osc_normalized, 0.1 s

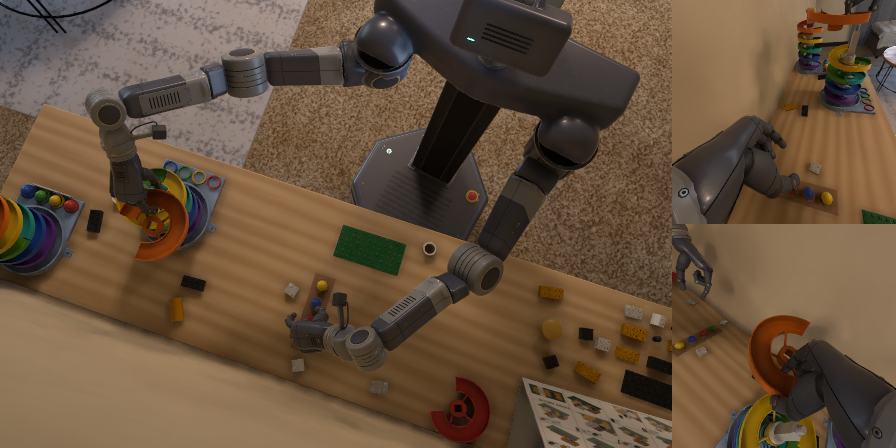R 591 -500 1087, -5 21 -98, 92 39 4, 20, tips 15 23 124, 15 70 125, 7 45 62, -11 43 56, -22 42 51. L 639 -88 977, -35 -30 -89, -70 72 3, 27, tips 15 -17 125, 15 -76 126, 6 -43 74, -10 -40 66, -22 -39 60. Base. Camera 658 7 2250, -18 -11 -98, -50 86 0

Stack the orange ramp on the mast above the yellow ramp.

[0.002, -0.002, -0.002, 0.000, 0.000, 0.000, 0.90, 0.000, 0.000, 0.000, 0.000, 0.000, 0.000, 0.000, 0.000, 0.000, 0.000, 0.000, 0.000, 0.000, 0.000, 0.000, 0.000, -0.002, 0.000, 0.000, 0.000, 0.000, 0.44, 0.000, 0.000, 0.000, 0.000, 0.000, 0.000, 0.000, 0.000, 0.000, 0.000, 0.000, 0.000, 0.000, 0.000, 0.000, 0.019, -0.092, -0.001]
